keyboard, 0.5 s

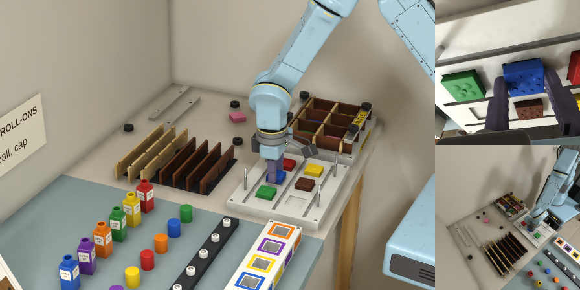R 127 816 1353, 6 100 -3, 39 0 92, 35. Camera 855, 0 48 88, 100 -1 0

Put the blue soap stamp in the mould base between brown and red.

> d1 f6 x35
